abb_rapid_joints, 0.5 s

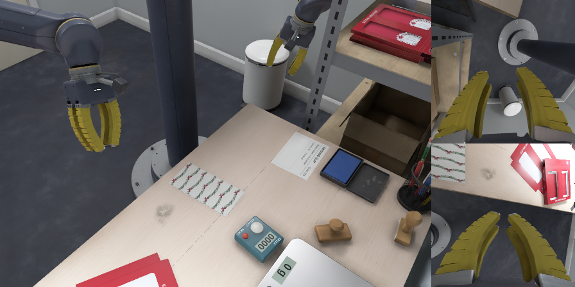R joints 70 50 -101 121 55 -82 67, 562 -246 859, 53 1 -85, 57 -74 34, 15. L joints 22 68 -60 134 90 -88 53, 273 304 800, -14 -21 -97, -51 -82 26, 53. Camera 1158 -138 1434, -68 17 -71, 25 97 0
T_ROB_R: MoveAbsJ [70.4,50.5,-101.2,121.4,55.3,-81.5,67.3], vmax, fine, tool0;
T_ROB_R: g_MoveTo 15.1;
T_ROB_L: MoveAbsJ [22.2,68.5,-59.5,134.0,89.8,-87.9,53.4], vmax, fine, tool0;
T_ROB_L: g_MoveTo 52.6;

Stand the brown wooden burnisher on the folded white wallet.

T_ROB_R: g_MoveTo 14.0;
T_ROB_L: MoveAbsJ [9.8,53.7,-41.0,136.5,69.8,-78.4,35.2], vmax, fine, tool0;
T_ROB_L: g_MoveTo 52.0;
